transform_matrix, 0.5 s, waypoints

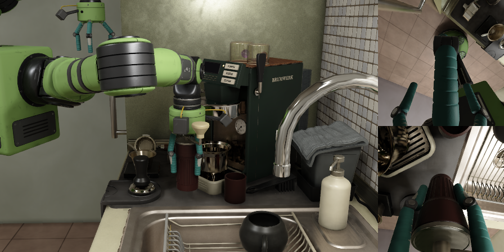R 206 -446 92, 0 0 -100, -32 -95 0, 52. L 413 -21 334, 0 0 -100, 0 -100 0, 102. Camera -604 -845 439, 87 42 -26, 44 -90 0
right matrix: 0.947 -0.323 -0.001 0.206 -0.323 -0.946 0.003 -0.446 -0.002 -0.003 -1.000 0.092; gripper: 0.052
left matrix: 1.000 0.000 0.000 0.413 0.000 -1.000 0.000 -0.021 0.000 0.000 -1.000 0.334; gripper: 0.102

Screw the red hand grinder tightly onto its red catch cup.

right matrix: 0.946 -0.323 -0.001 0.235 -0.323 -0.946 0.000 -0.530 -0.001 0.000 -1.000 0.154; gripper: 0.038
left matrix: 1.000 0.001 0.000 0.413 0.001 -1.000 0.000 -0.020 0.000 0.000 -1.000 0.334
